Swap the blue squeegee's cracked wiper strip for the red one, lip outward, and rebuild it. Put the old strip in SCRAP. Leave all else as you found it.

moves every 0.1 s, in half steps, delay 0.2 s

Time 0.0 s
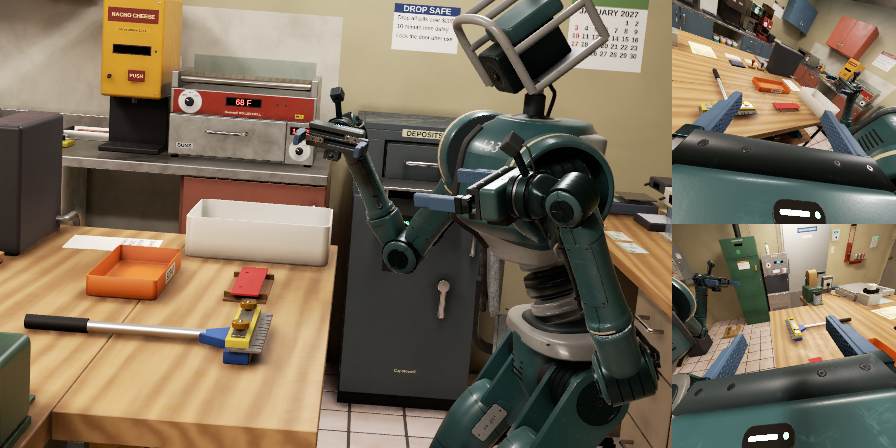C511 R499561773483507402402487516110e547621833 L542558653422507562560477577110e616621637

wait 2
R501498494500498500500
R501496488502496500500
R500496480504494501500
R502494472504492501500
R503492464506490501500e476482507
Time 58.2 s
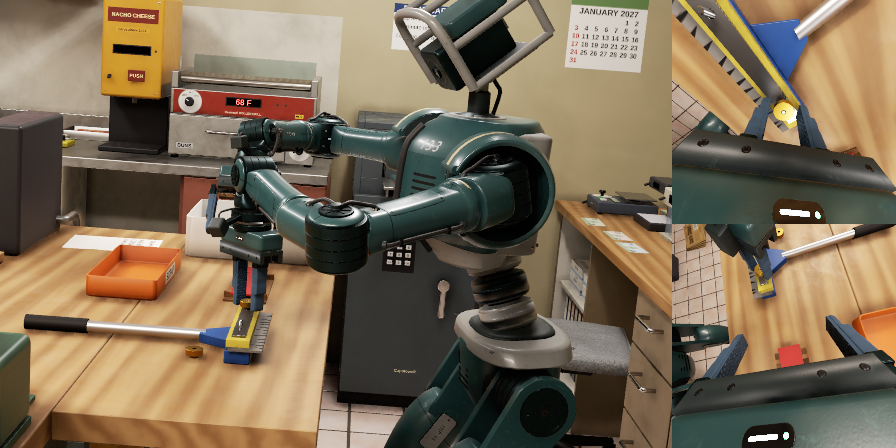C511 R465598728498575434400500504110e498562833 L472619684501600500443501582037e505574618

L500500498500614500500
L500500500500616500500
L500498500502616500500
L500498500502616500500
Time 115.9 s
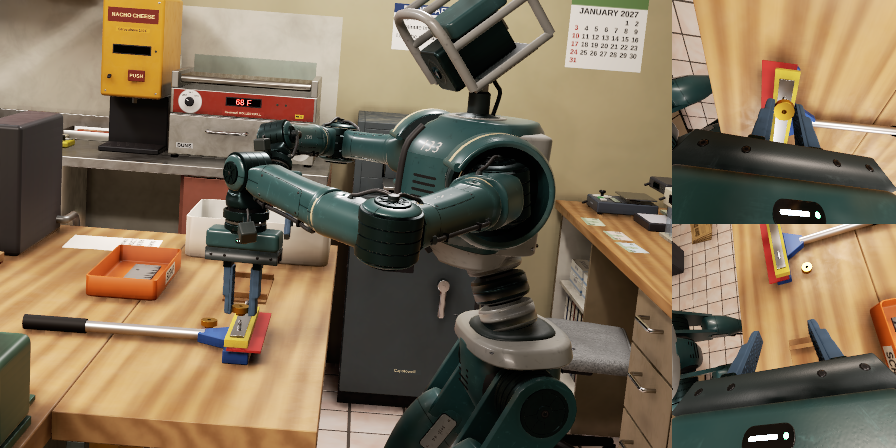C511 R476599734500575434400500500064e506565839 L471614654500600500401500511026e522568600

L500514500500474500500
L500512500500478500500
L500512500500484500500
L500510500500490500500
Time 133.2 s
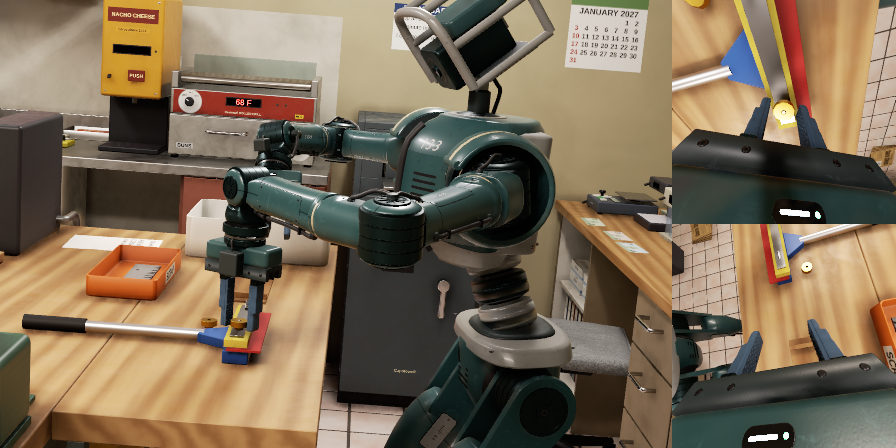C511 R476599734500575434400500500064e506564839 L471619654500600500593500463037e522567599

L500500500502384500500
L500500500500384500500
L500500500500384500500
L500502500500386500500e500498500
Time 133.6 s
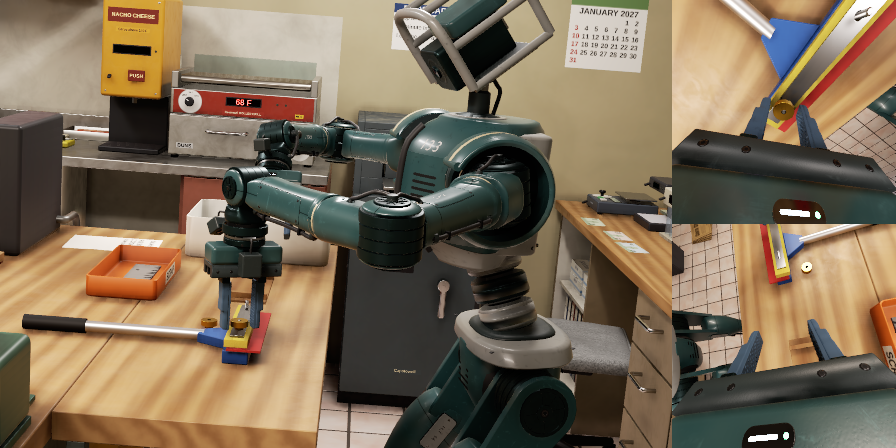C511 R476599734500575434400500500064e506565839 L471619654500600500588500548037e522567599

L500502500500384500500
L500500500500386502500
L500500500500386500500
L500500500500386500500
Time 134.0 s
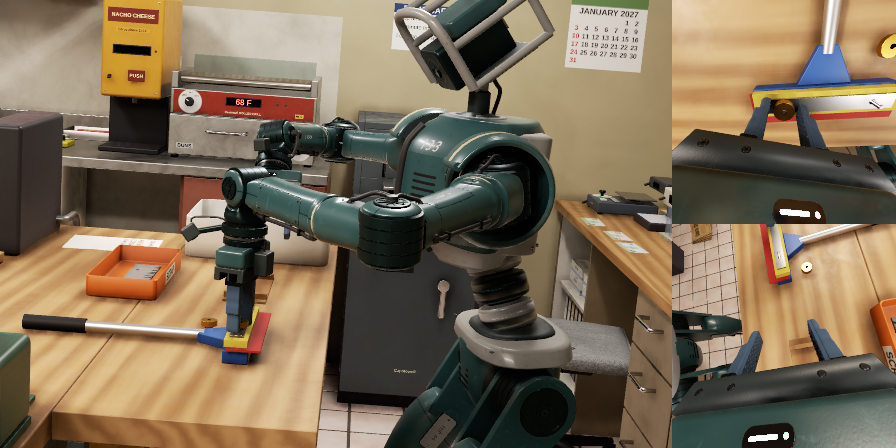C511 R476599734500575434400500500064e506565839 L471619654500600500520500598037e522568599

L500500500500384500500
L500500500500386500500
L500500500500386500500e498498502
L500500500500386500500
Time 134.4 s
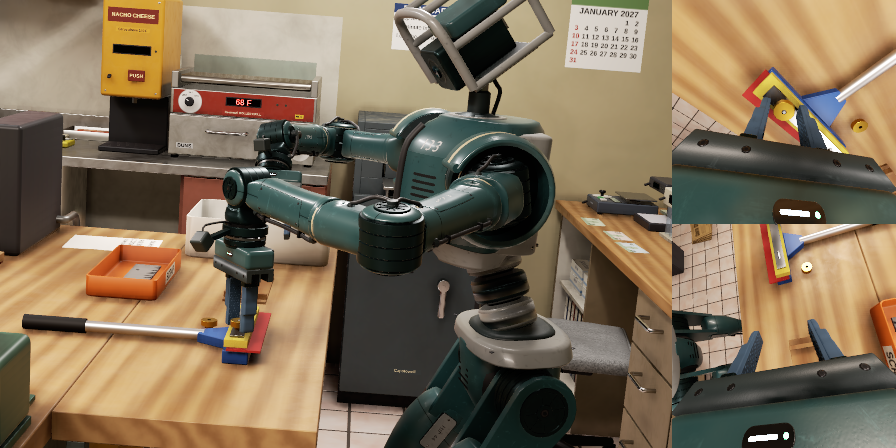C511 R476599734500575434400500500064e506565839 L471619654500600500438500578037e522569599

L500500500500386500500
L500500500500394500482
L500500500500432500500
hold
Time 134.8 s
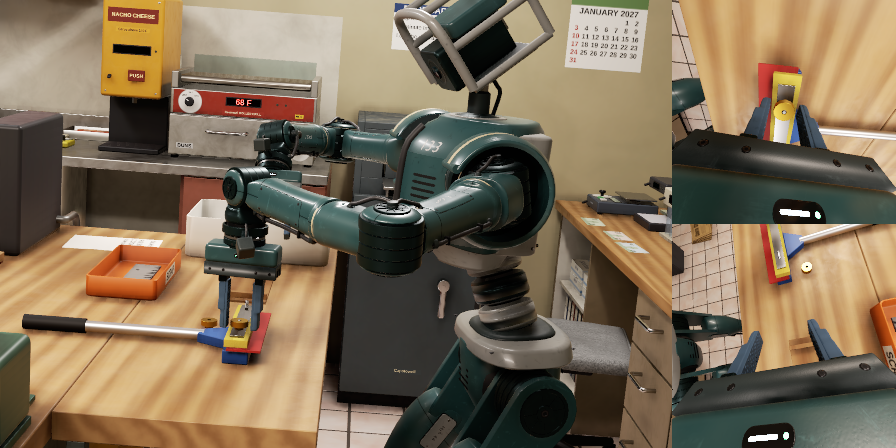C511 R476599734500575434400500500064e506565839 L471619654500600500400500504037e522570599

hold
L500500500500508500500
L500500500500548500500
L500500500500592500490
